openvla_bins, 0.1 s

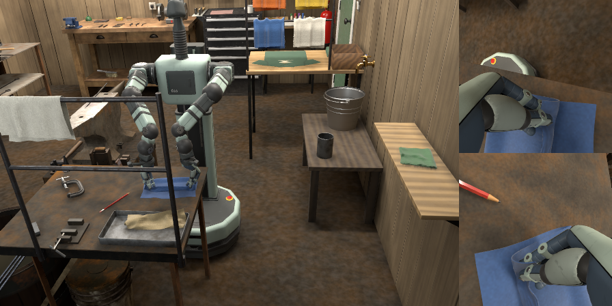R -366 155 1810, 26 96 5, -39 6 92, 0, tips 12 35 106, 21 41 105, 2 40 106, -11 38 102. L -174 148 1805, -24 97 9, -54 -5 -84, 0, tips 14 -36 106, 19 -44 106, 4 -40 107, -11 -38 102. Base. Camera 1724, -4 -88 -47

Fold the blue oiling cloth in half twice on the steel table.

128 128 127 128 128 128 0 128 128 128 128 128 128 128 128 128 128 128 128 128 128 127 128 128 128 0 128 128 128 128 128 128 128 128 128 128 128 128 128 128 128
